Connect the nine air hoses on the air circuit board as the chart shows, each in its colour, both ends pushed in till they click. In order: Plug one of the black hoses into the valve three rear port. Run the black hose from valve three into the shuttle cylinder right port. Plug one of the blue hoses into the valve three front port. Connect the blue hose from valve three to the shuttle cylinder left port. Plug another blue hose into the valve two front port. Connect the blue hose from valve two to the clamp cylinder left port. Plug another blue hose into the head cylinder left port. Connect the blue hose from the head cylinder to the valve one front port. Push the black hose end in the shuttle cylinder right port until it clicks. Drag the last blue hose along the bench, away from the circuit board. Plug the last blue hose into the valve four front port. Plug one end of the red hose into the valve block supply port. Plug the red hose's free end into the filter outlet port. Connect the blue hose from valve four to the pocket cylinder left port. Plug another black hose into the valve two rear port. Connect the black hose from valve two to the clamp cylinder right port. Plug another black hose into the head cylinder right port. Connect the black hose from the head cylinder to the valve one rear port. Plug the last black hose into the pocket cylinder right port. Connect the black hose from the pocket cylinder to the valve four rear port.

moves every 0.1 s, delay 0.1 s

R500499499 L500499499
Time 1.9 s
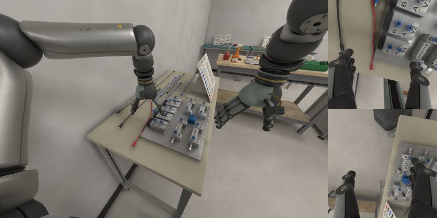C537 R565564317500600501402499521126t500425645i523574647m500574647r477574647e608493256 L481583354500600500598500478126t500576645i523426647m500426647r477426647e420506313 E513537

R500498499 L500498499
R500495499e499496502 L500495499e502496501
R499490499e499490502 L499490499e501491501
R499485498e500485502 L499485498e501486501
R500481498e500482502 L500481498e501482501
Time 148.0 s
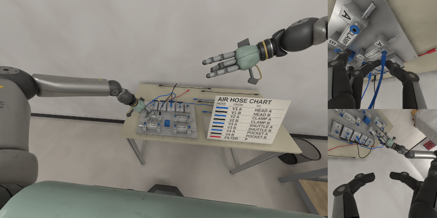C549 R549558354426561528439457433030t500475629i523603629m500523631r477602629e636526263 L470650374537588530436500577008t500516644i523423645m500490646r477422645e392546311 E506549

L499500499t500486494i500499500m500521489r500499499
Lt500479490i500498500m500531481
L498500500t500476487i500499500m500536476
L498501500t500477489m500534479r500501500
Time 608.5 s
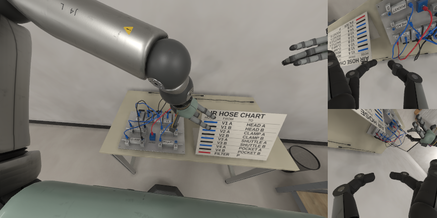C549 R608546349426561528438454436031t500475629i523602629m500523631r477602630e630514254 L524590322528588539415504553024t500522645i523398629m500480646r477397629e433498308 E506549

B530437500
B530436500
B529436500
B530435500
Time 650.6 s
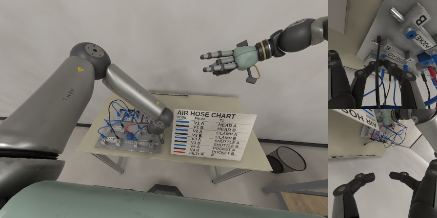C549 R548559354426562527434444450030t500475629i523603629m500523631r477603629e636529265 L484652340485587547409506459000t500511645i523401632m500496647r477400632e447537326 E506549

Lt500494500
hold
Lt500493499m500505499
Lt500493497m500510496r500501500
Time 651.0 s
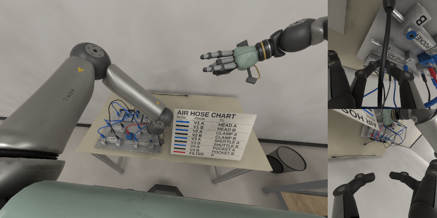C549 R548559354426562527434444450030t500475629i523603629m500523631r477603629e636529265 L484652340485587547409506459000t500509646i523399631m500495648r477398629e447537326 E506549

Lt500487493i500501501m500521489r500505504
Lt500481489i500504504m500530482r500506505
Li500507506m500530482r500506505
Lt500481490i500508506r500506505
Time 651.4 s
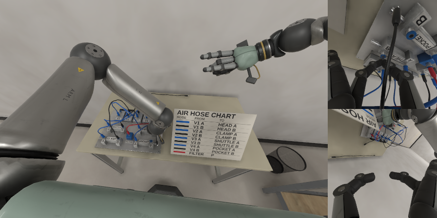C549 R548559354426562527434444450030t500475629i523603629m500523631r477603629e636529265 L484652340485587547409506459000t500506645i523402633m500495648r477402633e447537326 E506549

Li500506505r500507505
Li500506504r500507504
Li500506504r500507504
Lr500507504
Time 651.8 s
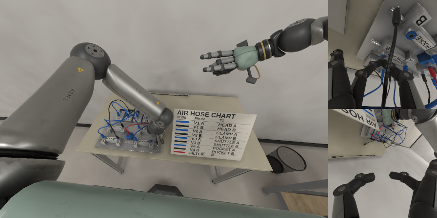C549 R548559354426562527434444450030t500475629i523603629m500523631r477603629e636529265 L484652340485587547409506459000t500506645i523410639m500495648r477410638e447537326 E506549

Li500504503r500507504
Lr500506504
Li500501501r500506503
Li500498499r500506503
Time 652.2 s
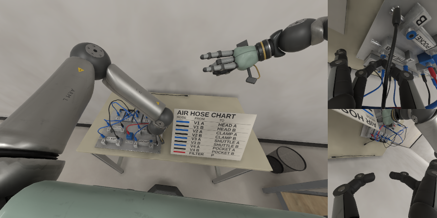C549 R548559354426562527434444450030t500475629i523603629m500523631r477603629e636529265 L484652340485587547409506459000t500506645i523414642m500495648r477417643e447537326 E506549

hold
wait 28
Lt500484491i500498498m500528483r500499499
Lt500495495i500493495m500513491r500490495
Lt500511499i500492494m500493497r500481489
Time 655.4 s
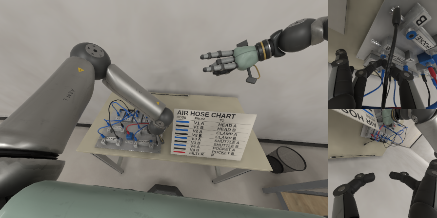C549 R548559354426562527434444450030t500475629i523603629m500523631r477603629e636529265 L484652340485587547409506459000t500506645i523413641m500495648r477422645e447537326 E506549

Lt500517500i500485488m500482499r500482489
Lt500516500r500487491
Lt500512501i500490492r500490492
hold
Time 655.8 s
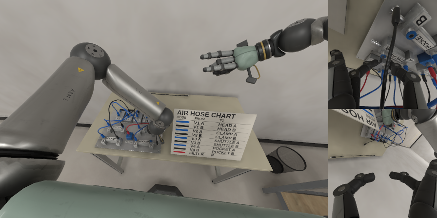C549 R548559354426562527434444450030t500475629i523603629m500523631r477603629e636529265 L484652340485587547409506459022t500520645i523404635m500481647r477403634e447537326 E506549

Li500494495
Lm500499500
hold
hold
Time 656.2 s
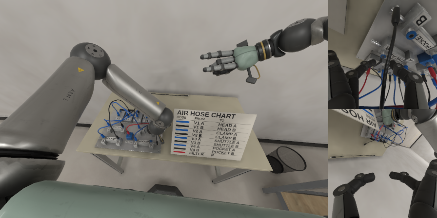C549 R548559354426562527434444450030t500475629i523603629m500523631r477603629e636529265 L484652340485587547409506459029t500524645i523398630m500477647r477398629e447537326 E506549

hold
L499498498
L499497495
L498495491
L498493487
L498491485
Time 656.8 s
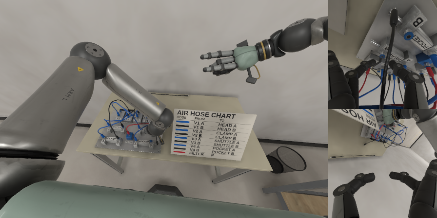C549 R548559354426562527434444450030t500475629i523603629m500523631r477603629e636529265 L484651338485587547409506459029t500524645i523398629m500477647r477398629e447536326 E506549

L498490483498500500500
L496491483496500500500
L494491484495500500500
L494492485493500499500e487491498
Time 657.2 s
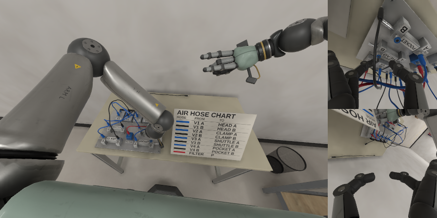C549 R548559354426562527434444450030t500475629i523603629m500523631r477603629e636529265 L483647331485588545409505459029t500524645i523398629m500477647r477398629e447534326 E506549

L493493484492500499500
L493493484492500499500
L495494484491500499500
L495496483491500498500
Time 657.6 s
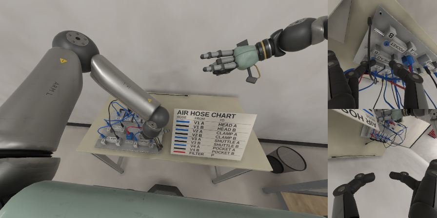C549 R548559354426562527434444450030t500475629i523603629m500523631r477603629e636529265 L481644325486593535409502458029t500524645i523398629m500477647r477398629e441530325 E506549

L496498483491500497500
L497499484492500496500
L497499487494500497500
L498499492496500498500
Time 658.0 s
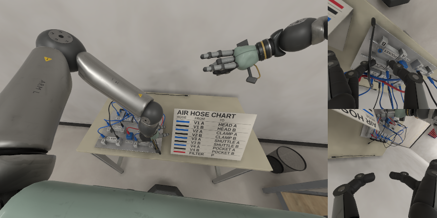C549 R548559354426562527434444450030t500475629i523603629m500523631r477603629e636529265 L479643318490597523409500459030t500524645i523398629m500477647r477398629e432529324 E506549

L499499496
hold
hold
hold
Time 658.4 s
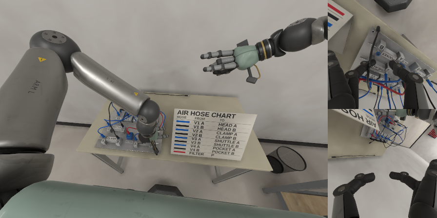C549 R549559354426562527434444450030t500475629i523603629m500523631r477603629e636529265 L479643316491598519409500459030t500524645i523398629m500477647r477398629e430530324 E506549

hold
hold
hold
hold
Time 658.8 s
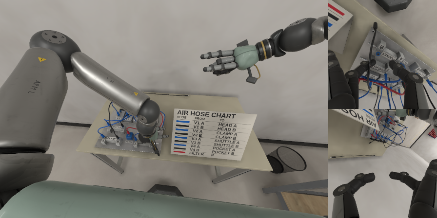C549 R549559354426562527434444450030t500475629i523603629m500523631r477603629e636529265 L479643316491598519409500459030t500524645i523398629m500477647r477398629e430530324 E506549

hold
hold
hold
hold
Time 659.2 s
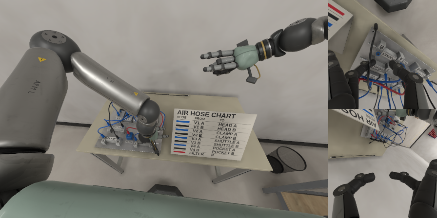C549 R549559354426562527434444450030t500475629i523603629m500523631r477603629e636529265 L479643316491598519409500459030t500524645i523398629m500477647r477398629e430530324 E506549

hold
hold
hold
hold
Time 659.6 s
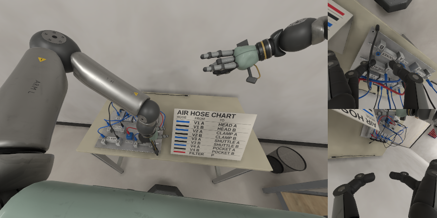C549 R549559354426562527434444450030t500475629i523603629m500523631r477603629e636529265 L479643316491598519409500459030t500524645i523398629m500477647r477398629e430530324 E506549

hold
hold
hold
hold
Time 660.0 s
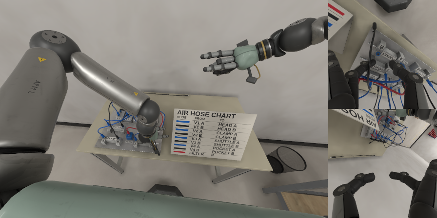C549 R549559354426562527434444450030t500475629i523603629m500523631r477603629e636529265 L479643316491598519409500459030t500524645i523398629m500477647r477398629e430530324 E506549

hold
hold
hold
hold
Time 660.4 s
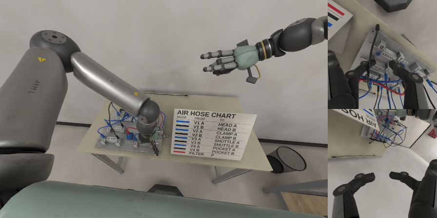C549 R549559354426562527434444450030t500475629i523603629m500523631r477603629e636529265 L479643316491598519409500459030t500524645i523398629m500477647r477398629e430530324 E506549

hold
hold
hold
hold
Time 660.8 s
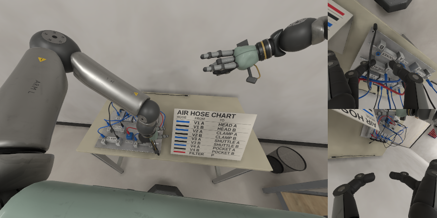C549 R549559354426562527434444450030t500475629i523603629m500523631r477603629e636529265 L479643316491598519409500459030t500524645i523398629m500477647r477398629e430530324 E506549

hold
hold
hold
hold
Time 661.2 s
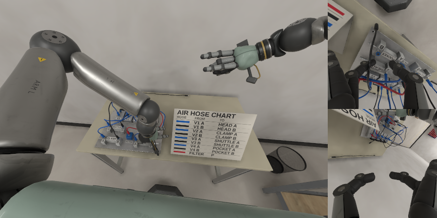C549 R549559354426562527434444450030t500475629i523603629m500523631r477603629e636529265 L479643316491598519409500459030t500524645i523398629m500477647r477398629e430530324 E506549

hold
hold
hold
hold
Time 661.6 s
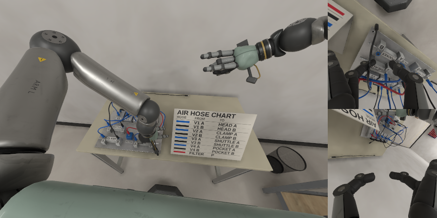C549 R549559354426562527434444450030t500475629i523603629m500523631r477603629e636529265 L479643316491598519409500459030t500524645i523398629m500477647r477398629e430530324 E506549

hold
hold
hold
hold
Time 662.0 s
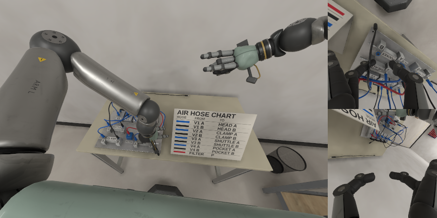C549 R549559354426562527434444450030t500475629i523603629m500523631r477603629e636529265 L479643316491598519409500459030t500524645i523398629m500477647r477398629e430530324 E506549

Rt500499502m500502501
Rt500490510m500511509
Rt500473517m500529516
Rt500459515m500543514
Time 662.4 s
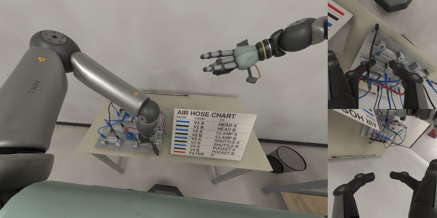C549 R549559354426562527434444450034t500473631i523603629m500525633r477603629e636529265 L479643316491598519409500459030t500524645i523398629m500477647r477398629e430530324 E506549

Rt500462509m500540507
Rt500474502
Rt500484498
Rm500503499
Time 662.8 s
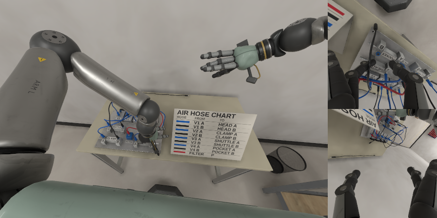C549 R549559354426562527434444450115t500436647i523603629m500568648r477603629e636529265 L479643316491598519409500459030t500524645i523398629m500477647r477398629e430530324 E506549

hold
hold
Lt500503500m500497500
Lt500506500m500494500
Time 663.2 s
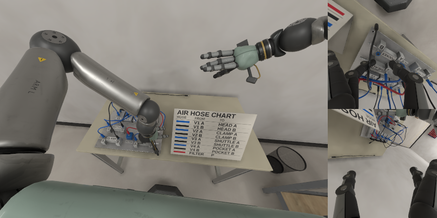C549 R549559354426562527434444450126t500425645i523603629m500574647r477603629e636529265 L479643316491598519409500459030t500524645i523398629m500477647r477398629e430530324 E506549

Lt500509500m500491500
Lt500511500m500489500
Lt500512500m500488500
Lt500513500m500488500
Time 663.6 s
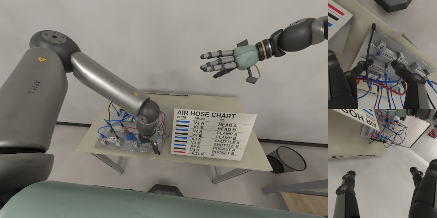C549 R549559354426562527434444450126t500424645i523603629m500574646r477603629e636529265 L479643316491598519409500459045t500532645i523398629m500469647r477398629e430530324 E506549

Lt500513500m500488500
Lt500513500m500488500
Lt500510500m500491500
hold
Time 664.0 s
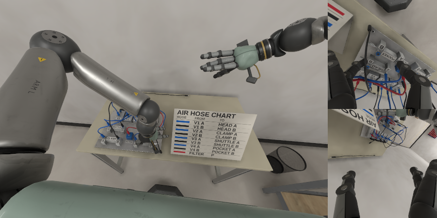C549 R549559354426562527434444450126t500424645i523603629m500574646r477603629e636529265 L479643316491598519409500459072t500545645i523398629m500455647r477398629e430530324 E506549

hold
hold
hold
hold
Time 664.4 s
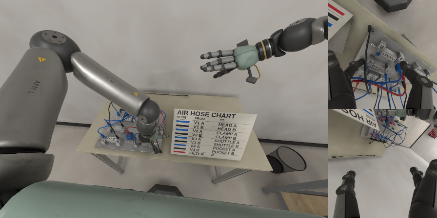C549 R549559354426562527434444450126t500424645i523603629m500574646r477603629e636529265 L479643316491598519409500459083t500551645i523398629m500450647r477398629e430530324 E506549

hold
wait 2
L499499498
L498496496
L497490494
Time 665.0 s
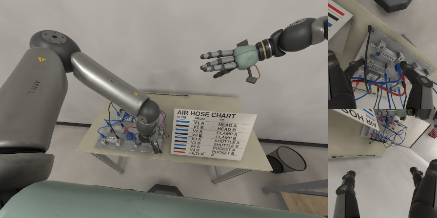C549 R549559354426562527434444450126t500424645i523603629m500574646r477603629e636529265 L479643315491598519409500459083t500551645i523398629m500450647r477398629e430530324 E506549

L495484491
L494478487e495481494
L493473487e493477491
L493469489e489475489
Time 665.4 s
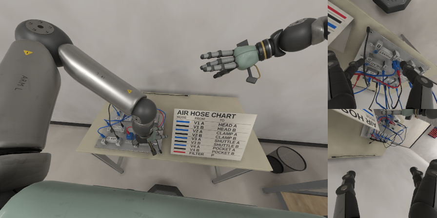C549 R549559354426562527434444450126t500424645i523603629m500574646r477603629e636529265 L477635311491598519409500459083t500551645i523398629m500450647r477398629e428525322 E506549

R497500497t500503500m500496500 L493465496e482474486
R495503493498500498500t500507500m500493500 L493458507e477465479
R490509486495501496500t500509500m500490500 L492454516499499500500t500496500m500502500e473460472
R483516476493503493500t500511500m500490500 L492449523499499499500t500492500m500505500e468465469
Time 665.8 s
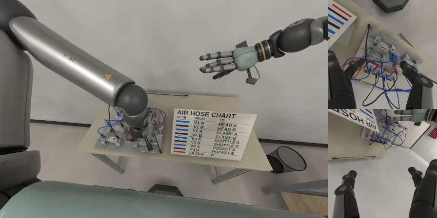C549 R547560353427563526433444451122t500429646i523603629m500568647r477603629e636529265 L474619312491598519409500459083t500551645i523398629m500450647r477398629e422512315 E506549

R477524466490503490500t500510499m500489500 L493449527497497496500t500489500m500509500e463480471
R473528460489503487500t500508499m500489500 L494453530495494492500t500490500m500511500e460493476
R471532457488503486500t500506499m500489500 L496456533493491487500m500511500e460503480
R470534456489503486500t500506500m500489500 L498459534491488482500t500495499m500511499e461511483
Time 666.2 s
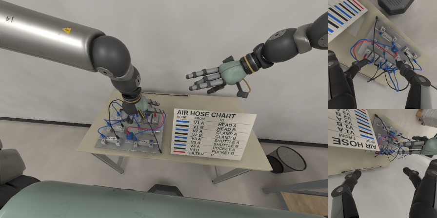C549 R538572338439577519423449462098t500440645i523603629m500555647r477603629e634526268 L472598325499599514412506453065t500542645i523398629m500459647r477398629e406502303 E506549

R471534455491503486500t500507500m500488500 L500462534490487478500t500495499m500511499e463517486
R472532456493502486500t500508500m500488500 L500465533492488477500t500492500m500512500e468519488
R472533455494501486500t500509500m500488500 L500466531494490476500t500490500m500510500
R471534456495500487500t500509500m500488500 L500467529496491476500t500488500m500505500
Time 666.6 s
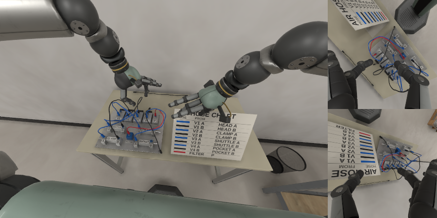C549 R527587319458590511412462472078t500447645i523603629m500542647r477603629e627520276 L474581339529596503427524436046t500536645i523398629m500472647r477398629e391508295 E506549

R472537459496499488500t500509500m500488500 L500468528498492476500t500499500
R474540466498498489500t500509500m500488500e452493540 L500470527500494477500t500494498i500501501m500511497r500502502
R475545472499498490500t500509500m500489500e446501542 L501471527502495477500t500498500i500500499m500502500r500499500
R476550478500497491500t500509500m500495500e441510542 L502473525504495478500t500499500
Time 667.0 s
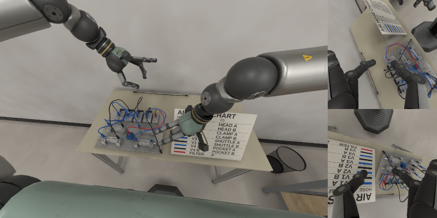C549 R515604303474596506407477472055t500456645i523603629m500529647r477603629e609516293 L475567352560580506447545429031t500529644i523398630m500480645r477398630e380517291 E506549

R476553482501496493500t500510500m500496500e440519538 L501477520504496481500t500493499i500501501m500507498r500502501
R477555484502496494500t500511500 L501483513504497487500t500500501i500498498m500498501r500501500
R478555484503495495500t500512500 L502490506503498492500r500499499
R480553486504495497500t500502499m500495499 L503495501t500500501i500496497r500498498
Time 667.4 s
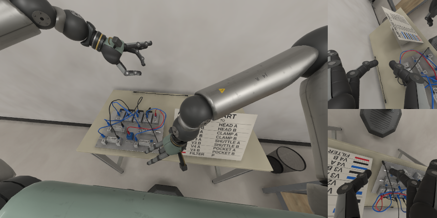C549 R505628295485599506407488467040t500466645i523603629m500523647r477603629e582523309 L476559360577563513463560429026t500526645i523400632m500482646r477402633e375525287 E506549

R483547490503495498500t500509498i500498502m500484495r500496503e458535513 Li500496496
R487542495502496499500t500503500i500500499m500501500r500501500e470531508 Lt500498500i500497497r500496496
R490534501502498500500t500505500m500504501 Lm500499500r500496496
R493528506r500502498 Lr500496496
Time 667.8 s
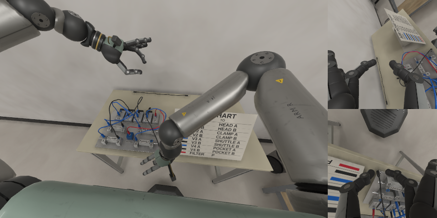C549 R497648292488599509408492460026t500473644i523601631m500516645r477601630e563538316 L476558361578561514464561429030t500525645i523397629m500478647r477402633e374527287 E506549

R496524508i500504496
R497521509i500504496
R497517507i500504496 L501499499
R498511505i500504496
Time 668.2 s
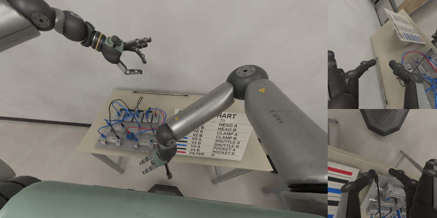C549 R495659296488599510409493460030t500475645i523599632m500522647r477602629e560547317 L476558361578561514464561429030t500525645i523397629m500477647r477402633e374527287 E506549

R499506502i500504496 Lr500496496
Ri500504496
R501500499
hold
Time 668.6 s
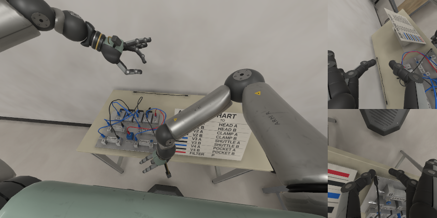C549 R494661297488599510409493460030t500475645i523599632m500522647r477602629e560550317 L476558361578561514464561429030t500525645i523397629m500477647r477403634e374527287 E506549

hold
Ri500504496 Lr500496496
hold
R503499499 L503499498
Ri500504496
R503499499 L503499498r500496497
L502499498
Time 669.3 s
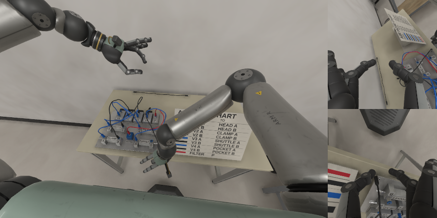C549 R495661297488599510409492460030t500475645i523599633m500522647r477602629e560550317 L476558361578561514464561429030t500525645i523397629m500477647r477403634e374527287 E506549

Ri500504496
Lr500496496
R500500500501499500500
R501500502503499498500 Lr500496497
